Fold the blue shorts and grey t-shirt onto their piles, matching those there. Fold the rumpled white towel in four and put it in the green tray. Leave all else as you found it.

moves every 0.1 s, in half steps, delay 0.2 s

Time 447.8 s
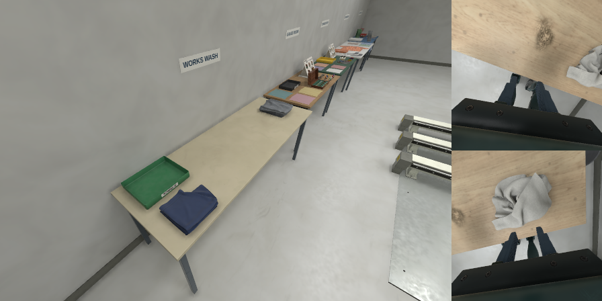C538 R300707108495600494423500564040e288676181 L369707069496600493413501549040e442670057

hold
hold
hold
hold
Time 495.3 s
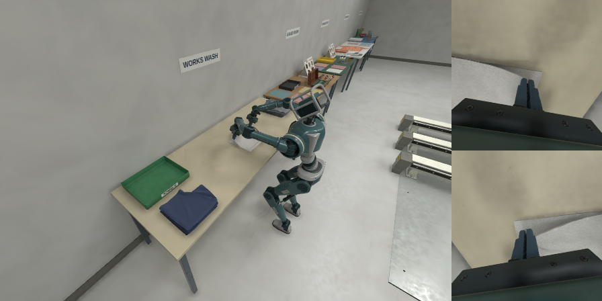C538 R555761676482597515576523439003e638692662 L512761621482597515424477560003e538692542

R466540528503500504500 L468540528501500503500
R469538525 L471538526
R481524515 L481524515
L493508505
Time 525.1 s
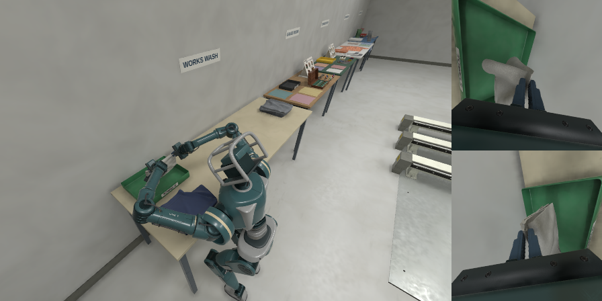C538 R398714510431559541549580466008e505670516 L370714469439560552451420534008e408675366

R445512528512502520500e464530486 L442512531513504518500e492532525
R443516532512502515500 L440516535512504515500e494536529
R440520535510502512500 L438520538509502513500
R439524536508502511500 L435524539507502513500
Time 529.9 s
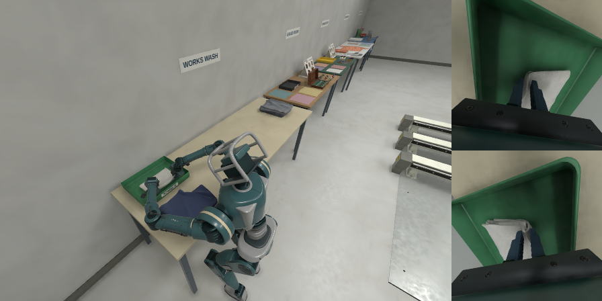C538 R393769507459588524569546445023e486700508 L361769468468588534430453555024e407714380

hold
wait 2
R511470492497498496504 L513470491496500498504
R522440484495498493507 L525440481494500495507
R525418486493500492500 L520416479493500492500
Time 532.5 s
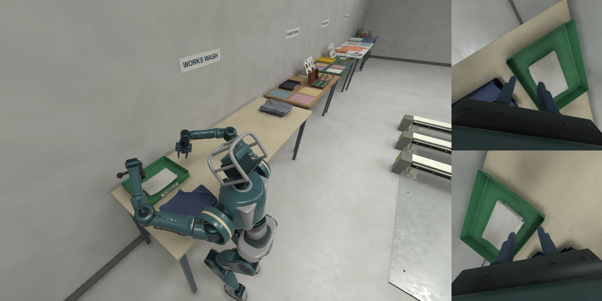C538 R416724513474596510595524522044e504679519 L362721445483596521491477597044e405689370

R521488513508468493500 L497484480491530504500
R521490511508468493500 L497486480493530505500
R521490511506466492500 L497488480493530505500
R521492513506466492500 L497490480491530504500
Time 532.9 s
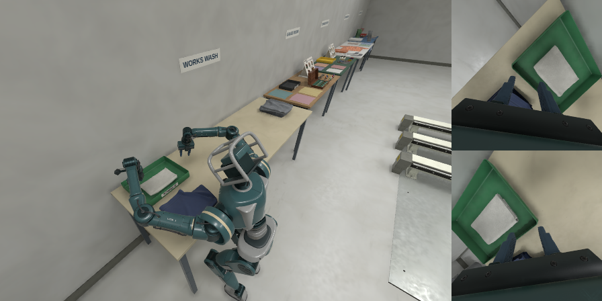C538 R420722516475596509588518543047e507678520 L362718442484597519511483598047e405688369

R521492513508466493500 L496490482491530504500
R521494511507468495500 L496492482491530504500
R521494511507468495503 L497492480491530504503
R521496513508466493500 L498494481491530504500
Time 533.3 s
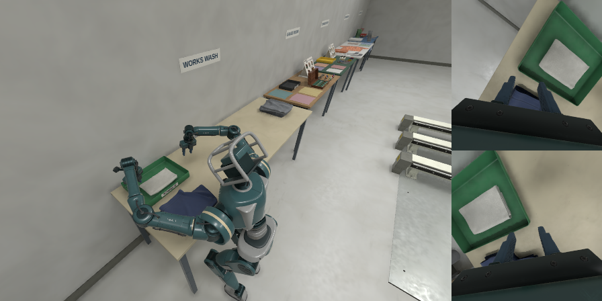C538 R424720518478597509575511565047e509678522 L361715438484597517533489594047e405687367

R522496514508466493500 L498496481493530505500
R522498514508466493500e515494505 L496498482493530505500
R521500513508468493500 L496498482493528505500
R512500508504480496500 L498498490494518504500
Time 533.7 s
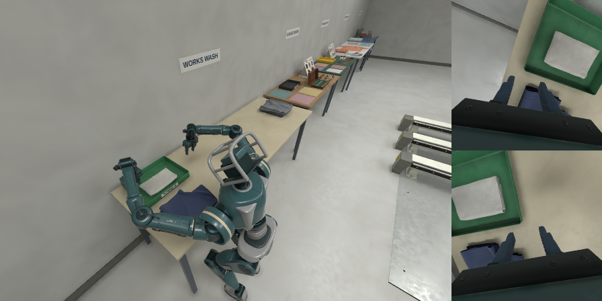C538 R429719521480598509557504582050e513678523 L360714433484598514554497584050e405686365

hold
R500500500
hold
hold
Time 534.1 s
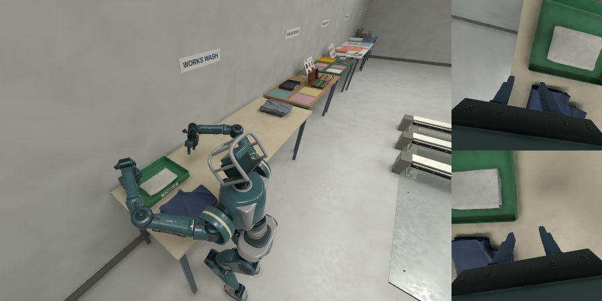C538 R431719522482598510547500588050e515678524 L360714432483598513562501578050e405686364

B494500500
B485500500
B473501500
B463501500
B453501500
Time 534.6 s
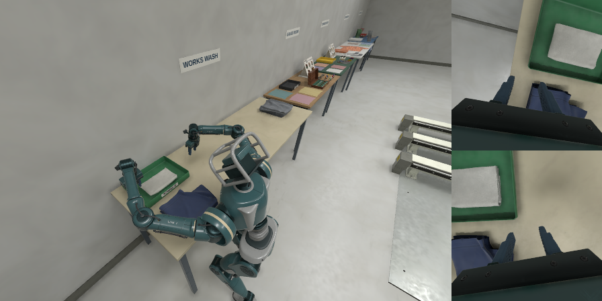C538 R435719519482598510547500588050e519678521 L364714429483598512562501578050e410686361

B445501500
B439502500
B435502501
B433502501
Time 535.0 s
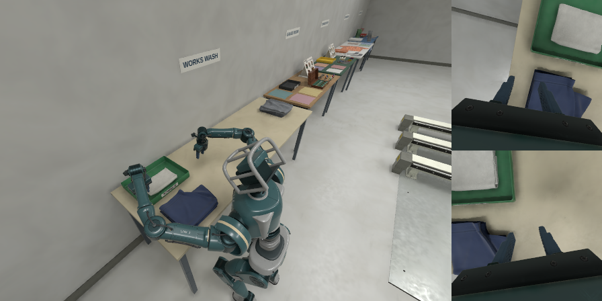C538 R454719506482598510547500588050e538678508 L383714416483598512562501578050e428686348

B432502500
B433502500
B436502500
B441502500
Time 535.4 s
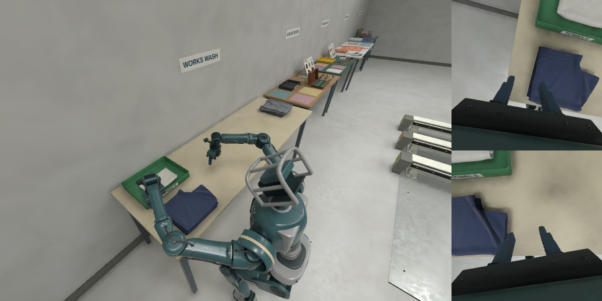C538 R475719492482598510547500588050e555678496 L404714401483598513562501578050e446686336

B448501500
B456501500
B465501500
B475501500
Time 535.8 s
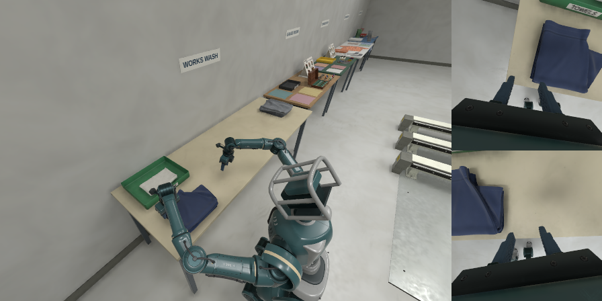C538 R497719477481598510547500588050e580678479 L426714386483598513562501578050e471686319

B486500501
hold
hold
hold
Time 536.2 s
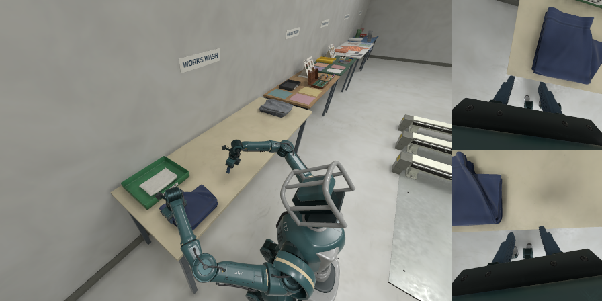C538 R502719472481598510547500588050e586678475 L432714382483598513562501578050e477686314

hold
hold
hold
hold
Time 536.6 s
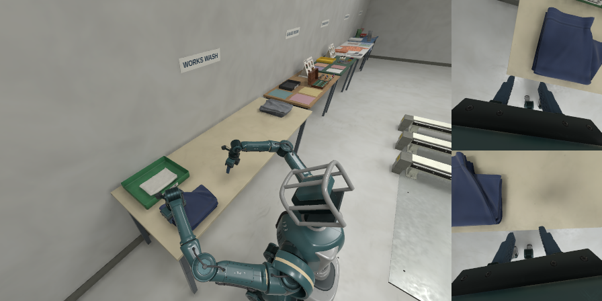C538 R502719473481598510547500588050e586678475 L431714382483598513562501578050e476686315

hold
hold
hold
hold
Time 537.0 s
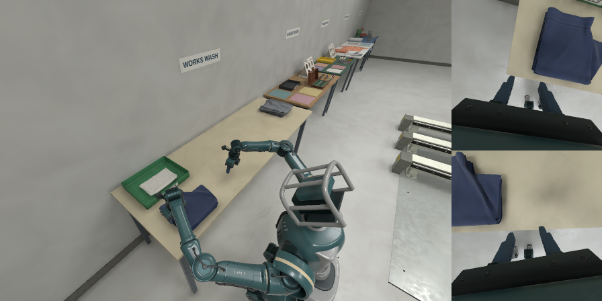C538 R502719473481598510547500588050e586678475 L431714382483598512562501578050e476686315

hold
hold
hold
hold
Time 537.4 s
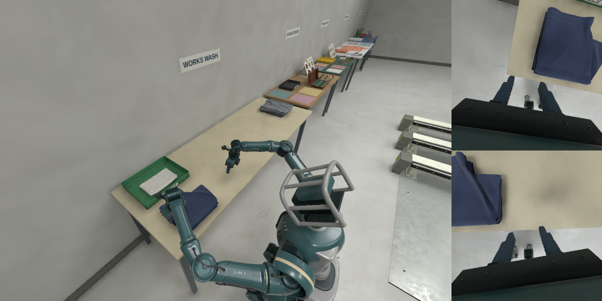C538 R502719473481598510547500588050e586678475 L431714382483598512562501578050e476686315

done
